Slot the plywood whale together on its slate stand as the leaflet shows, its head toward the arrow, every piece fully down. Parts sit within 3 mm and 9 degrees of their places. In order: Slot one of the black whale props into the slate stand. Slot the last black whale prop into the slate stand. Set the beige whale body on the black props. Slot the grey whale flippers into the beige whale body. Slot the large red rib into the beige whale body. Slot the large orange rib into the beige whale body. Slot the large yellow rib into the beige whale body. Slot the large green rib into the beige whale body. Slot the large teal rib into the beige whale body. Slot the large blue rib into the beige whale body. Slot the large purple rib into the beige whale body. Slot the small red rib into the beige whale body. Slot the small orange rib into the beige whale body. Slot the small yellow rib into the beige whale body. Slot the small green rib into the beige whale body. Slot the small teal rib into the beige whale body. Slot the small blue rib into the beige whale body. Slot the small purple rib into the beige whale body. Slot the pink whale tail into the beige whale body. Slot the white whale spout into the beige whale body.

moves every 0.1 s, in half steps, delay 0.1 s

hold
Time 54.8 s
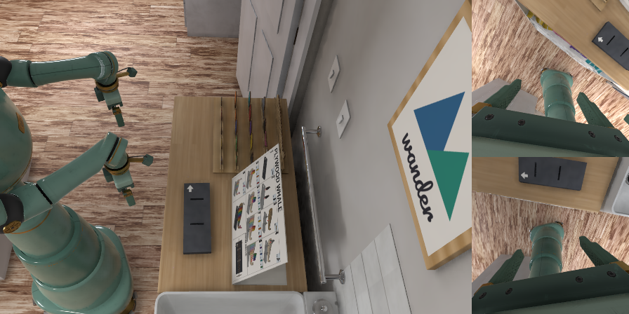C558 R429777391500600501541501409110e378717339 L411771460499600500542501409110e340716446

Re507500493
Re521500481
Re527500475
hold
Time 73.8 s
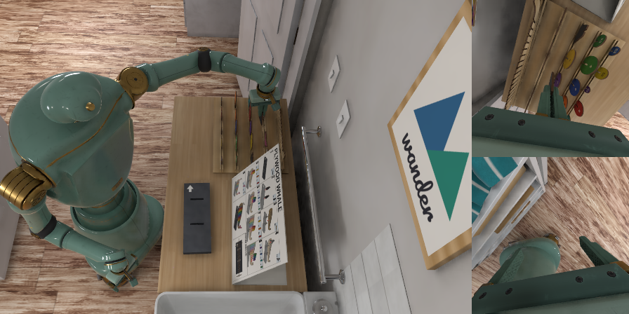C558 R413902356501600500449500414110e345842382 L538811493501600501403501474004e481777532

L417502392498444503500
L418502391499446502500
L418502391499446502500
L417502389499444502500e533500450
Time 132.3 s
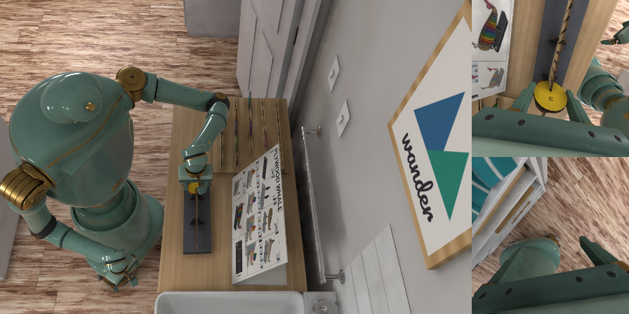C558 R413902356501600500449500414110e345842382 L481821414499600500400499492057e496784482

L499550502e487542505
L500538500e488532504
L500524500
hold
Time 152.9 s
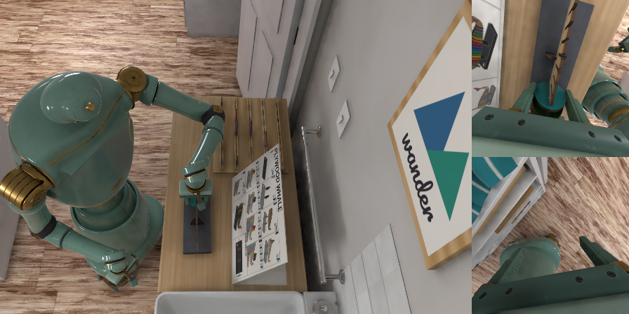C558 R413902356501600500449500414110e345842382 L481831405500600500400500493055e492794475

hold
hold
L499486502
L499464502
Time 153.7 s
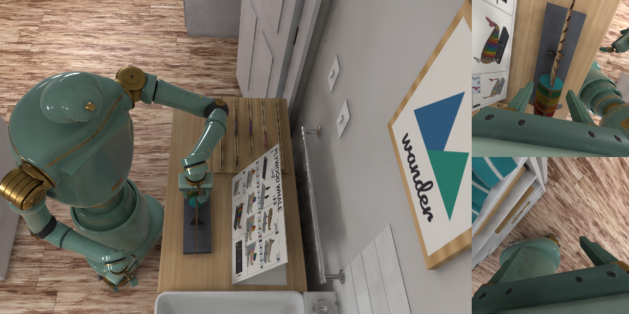C558 R413902355501600500449500414110e345842382 L483816408501600499401501488066e496781477

L540480607502450501500e506470609
L544498617502444501496e493484625
L544506622502442501500e479488630
L544508622502442501500e469490627
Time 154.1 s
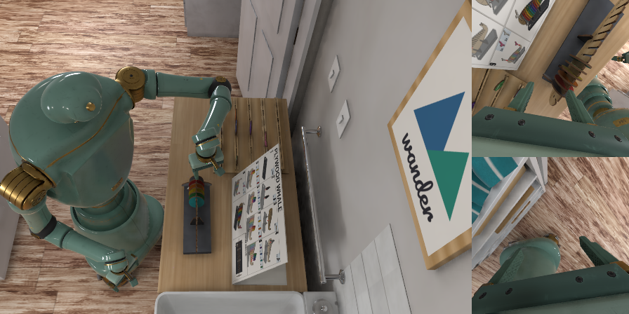C558 R413902356501600500449500414110e345842382 L490814428500600499410500456064e496777495

L544508622501442498500e459488620
L545508623503442500500e451486615
L545506623502442501500
L545508620500442500500
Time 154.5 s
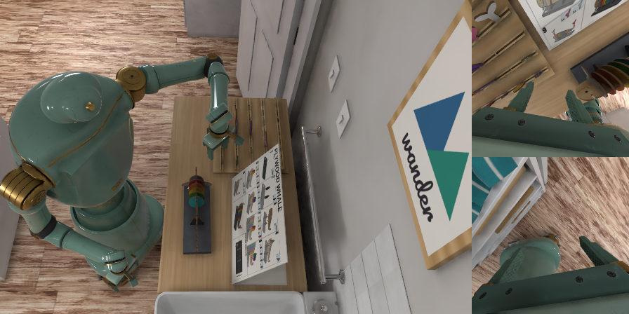C558 R413902356501600500449500414110e345842382 L500815454500600499436500424064e488775521

L545508620501442498500
L545508620503442500500
L545508620503444500500
L545510620501444498500
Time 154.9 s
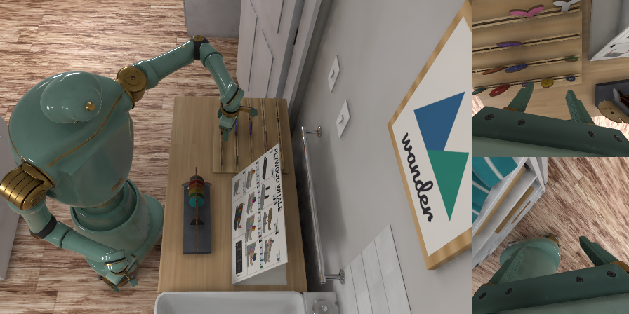C558 R413902356501600500449500414110e345842382 L510817479501600500473500404064e475770540

L536520601501452498500
L524536566501468498500
L513540534500484500500
L504532515500494500500
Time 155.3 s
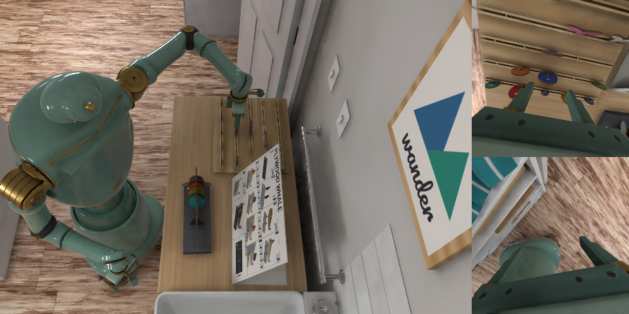C558 R413902356501600500449500414110e345842382 L517824497501600500503500400064e465765548

L499516504
L498506499
hold
hold
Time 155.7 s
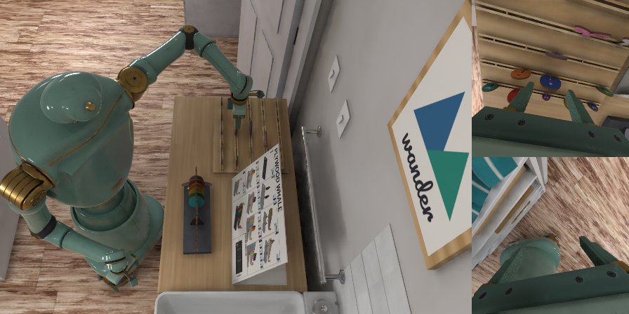C558 R413902356501600500449500414110e345842382 L517826498501600500504500400064e465766548

hold
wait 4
L500522500
L500544500
L499558502
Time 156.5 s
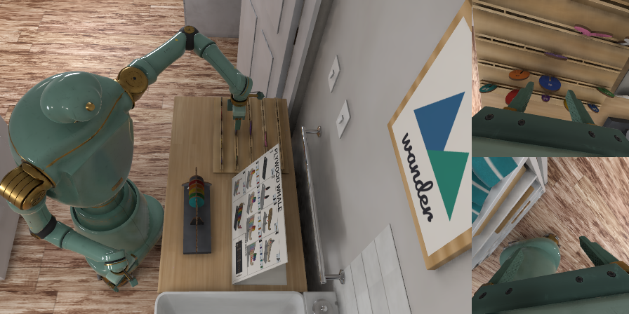C558 R413902356501600500449500414110e345842382 L517829498501600500504500400064e465766548

L497556500
L497542500
L500524500
L500510500
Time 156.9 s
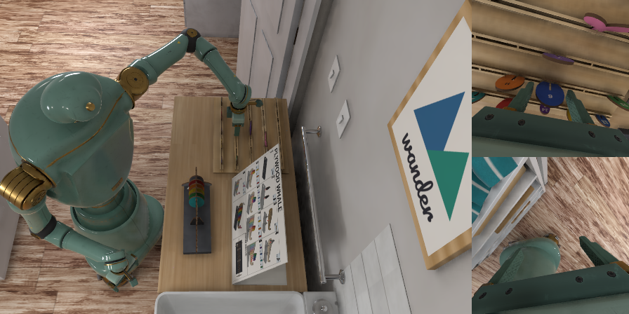C558 R413902356501600500449500414110e345842382 L517840498501600500504500400064e467768547

L498502499500500500492
hold
L500498500500500500492
hold
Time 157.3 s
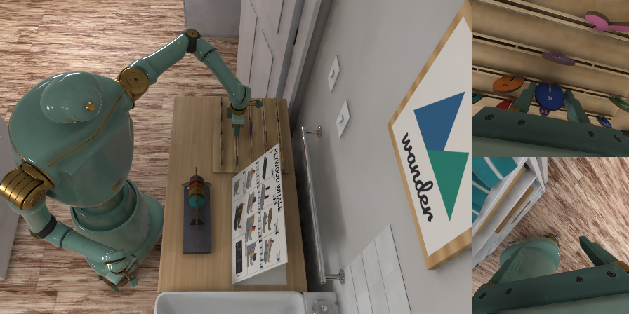C558 R413902356501600500449500414110e345842382 L517840498501600500504500400053e467768547

L500500500500500500492
hold
L499496502
L499476502
L500450500
L501426498
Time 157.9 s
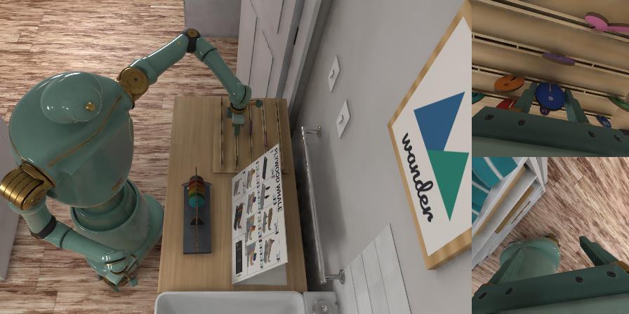C558 R413902356501600500449500414110e345842382 L517838498501600500504500400052e466768547

L498412496500502500500
L492410477500510500500
L483420451502522501500
L472446419502536501500
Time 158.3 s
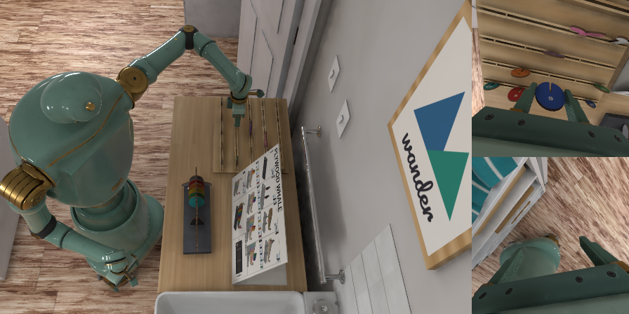C558 R413902356501600500449500414110e345842382 L516821496502600500501500400052e465765548

L462468395502548501500
L458480382499552502500e562522443
L455480380499554502500
L456480383499554502500
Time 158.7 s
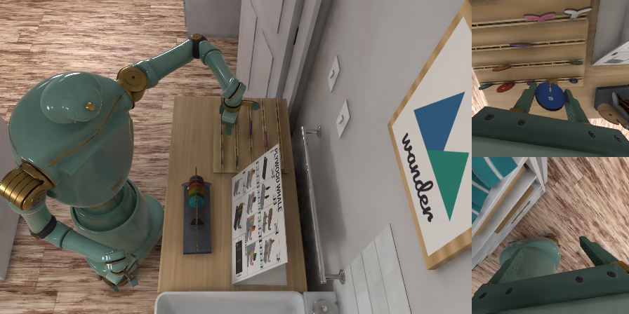C558 R413902356501600500449500414110e345842382 L509813476501600500470501405052e476770539

L457480384500554500500
L457480381500554500500
L457482381500552500500
L457482381499552502500
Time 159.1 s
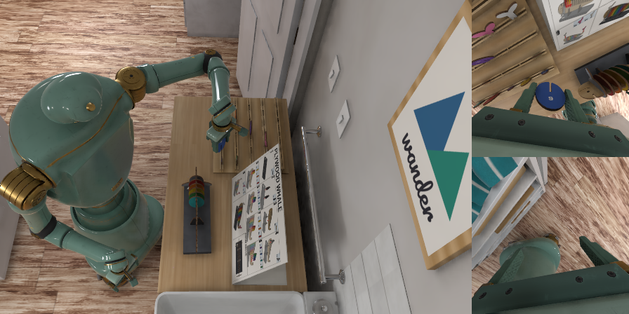C558 R413902356501600500449500414110e345842382 L500809451501600500436501424052e489772520

L457480384497554500500e536504383
L456480383497554500500e526504376
L458480382498552499500e517492375
L458482382498552499500e508482378
